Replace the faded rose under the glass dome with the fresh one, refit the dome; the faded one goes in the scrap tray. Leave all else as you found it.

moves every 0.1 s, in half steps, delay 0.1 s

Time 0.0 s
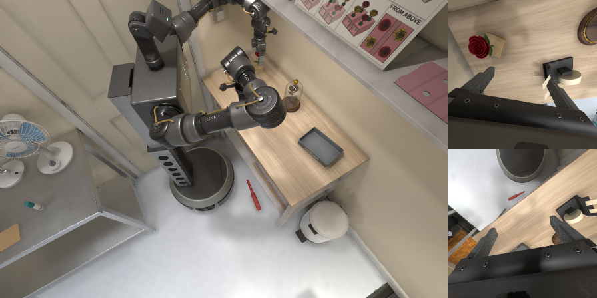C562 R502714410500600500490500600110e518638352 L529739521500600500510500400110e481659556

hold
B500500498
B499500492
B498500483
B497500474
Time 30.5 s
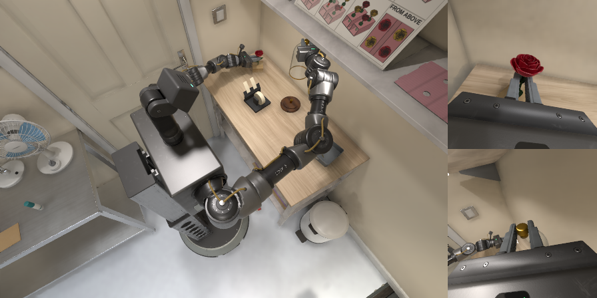C562 R574676471501517598600500499023e558677342 L533765551587529540542498409013e435724476

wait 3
L498500499500500500497
hold
L498498499500500500508
L501498498500500500497
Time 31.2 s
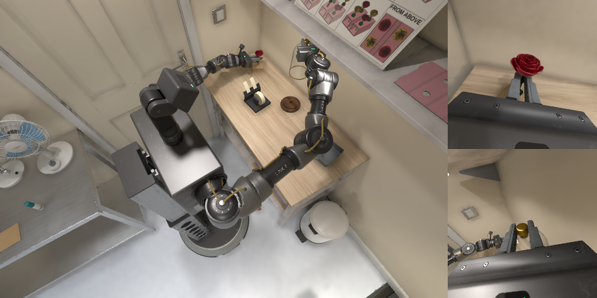C562 R574676471501517598600500499023e558677342 L533765551587530540542498409009e434724476

hold
hold
L498498499500500500497
hold
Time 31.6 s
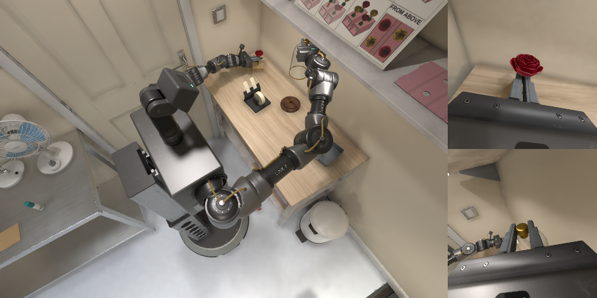C562 R574676470501517598600500499023e558677342 L533765551587530540542498409004e435724476

L500492500
L500480500
L500468500
L498464499500500500508
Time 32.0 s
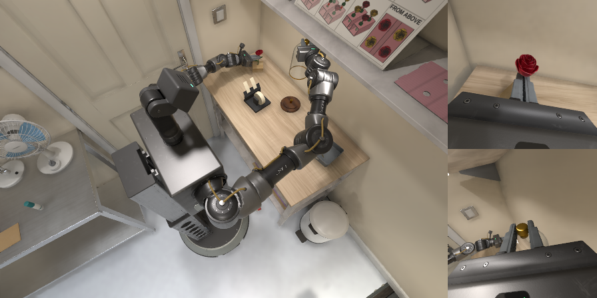C562 R574676471501517598600500499023e558677342 L533762551587530540543498410002e434724476

L501458496
L502454491
L509450476
L515444456501500498500e463504504
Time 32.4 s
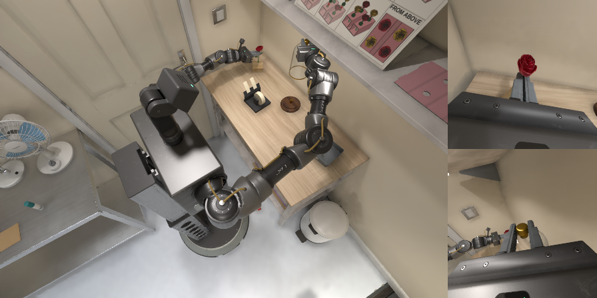C562 R574676471501517598600500499023e558677342 L533754550587530540543498410002e429723478

L519438438501498498500e462506503
L523430421501496498500
L526428413
L532432410501498498500
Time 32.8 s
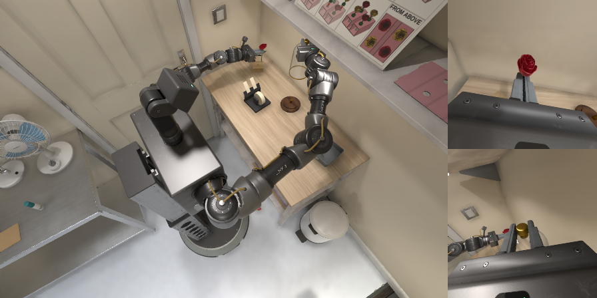C562 R574676471501517598600500499023e558677342 L537743539586529542544499410002e422724478

L537438409501498498500
L543450406
L550462404501498498500
L556478406501496498500
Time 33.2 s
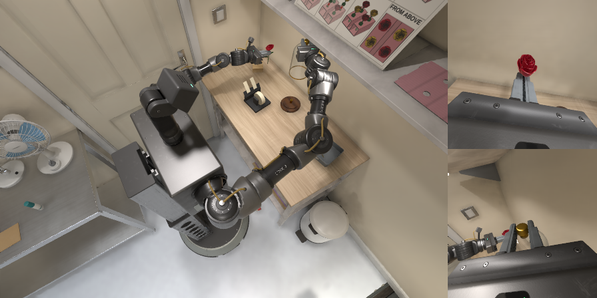C562 R574676471501517598600500499023e558677342 L545729518585528544546499411002e424726476

L558496406e555526470
L558514406503496500500e555528464
L557530404503494500500e556534456
L554540408501494498500e556536450
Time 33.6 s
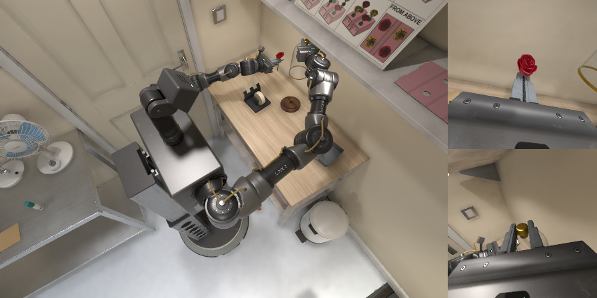C562 R574675471501517598600500499023e558677342 L557730499584527547548500413002e434732471

L551546412501494498500
L549552414503494500500
L545554418503494500500
L542552423503494497500
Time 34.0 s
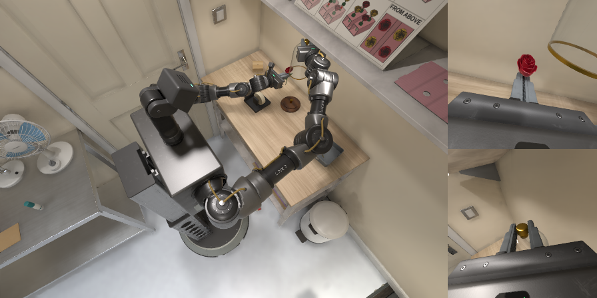C562 R574676470501517598600500499023e558677342 L568740481582527550552501415002e446739460

L533546437
L526540452501496498500
L515532471
L508526483
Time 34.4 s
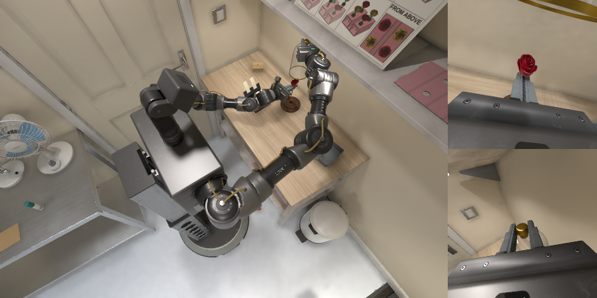C562 R574675470501517598600500499023e558677342 L575749469581525553555501416002e455743449

L502518491e505500497
hold
hold
hold
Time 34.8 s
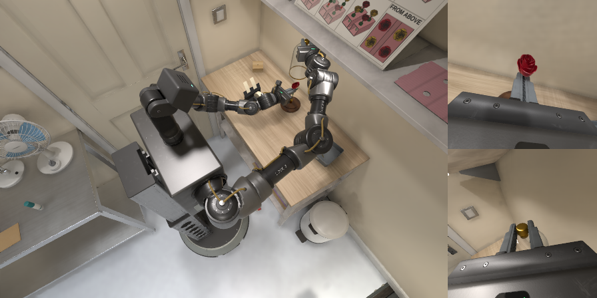C562 R574676470501517598600500499023e558677342 L576752468581525553555501416002e456744447

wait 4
L500502500
L500506500
L498510499501500498500
L498510499
L498510499
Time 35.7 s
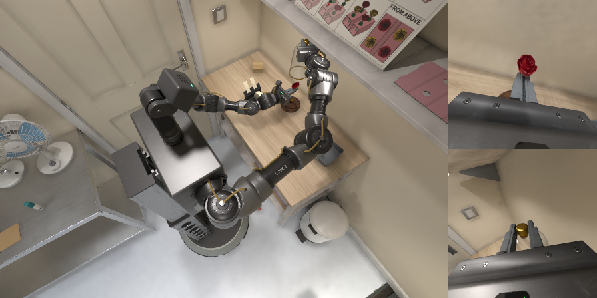C562 R574676470501517598600500499023e558677342 L576753468581525553555501416002e456744447

L500510500
L500510500
L500510500
L498510499
